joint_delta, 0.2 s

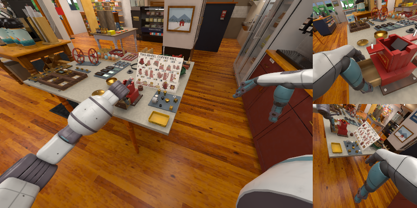R joints -13 52 79 144 85 -97 17, 336 -499 305, 0 0 -100, 100 0 0, 119, tips 21 -14 152, 30 130 154, 6 130 155. L joints 79 20 -60 94 14 -94 105, 843 -2 67, 26 -25 -93, -70 -72 0, 90, tips 21 -2 153, 33 -112 155, 8 -113 155. Torso joints 454. Base. Head -22 44. Camera 206 -31 594, 67 -27 -69, -37 -93 0

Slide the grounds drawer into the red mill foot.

R500500500500500500500500 L503493500490498503499485t501469499i499517500m500514499 B500500500
